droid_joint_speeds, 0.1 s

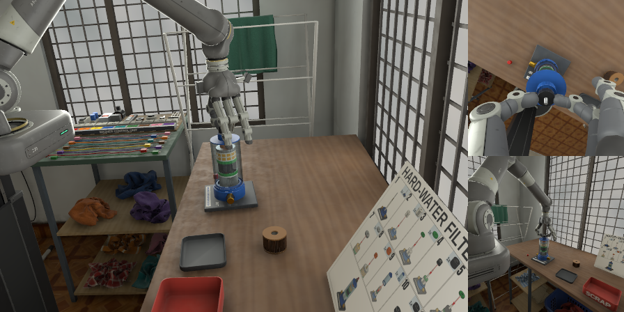R joints -52 38 -37 98 11 63 39, 572 236 1061, 0 1 -100, 61 -79 -1, 24, tips 0 -25 158, 30 95 176, 0 23 159, -30 95 176. Torso joints 872. Base. Camera 844 -839 1437, -21 90 -38, 98 19 -8

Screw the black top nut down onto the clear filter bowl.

[-0.34, 0.19, -0.53, 0.03, 0.41, 0.17, 1.84, 0.94, 0.000, 0.000, 0.000, 0.000, 0.000, 0.000, 0.000, 0.000, 0.000, 0.000, 0.000, 0.000, 0.000, 0.000, 0.000, 0.00]
